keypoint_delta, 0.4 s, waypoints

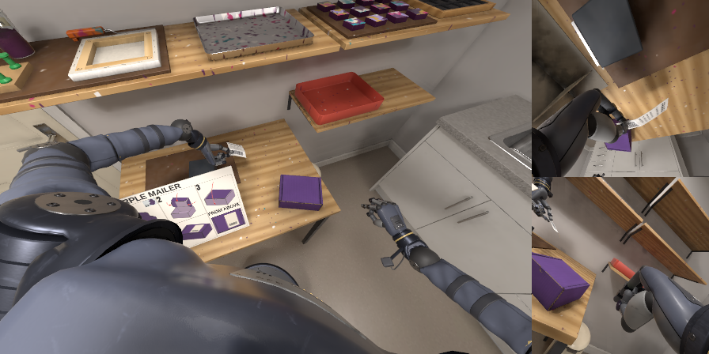R 372 633 264, -24 71 66, -24 -70 67, 0, tips 21 44 80, 18 48 125, 6 43 74, -10 40 66, -22 39 60. L -154 613 500, 87 39 32, 26 -89 38, 0, tips 15 -39 124, 17 -50 125, 7 -44 67, -10 -42 59, -22 -40 54. Base. Head 22 58. Camera 796, 0 85 53, 100 0 0

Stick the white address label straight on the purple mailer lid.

R500500500t501500500i500501500m500500500r500500500l500500500 L588484525507492487507492487t500495499i501505498m500500500r500500500l500500500 B500500500
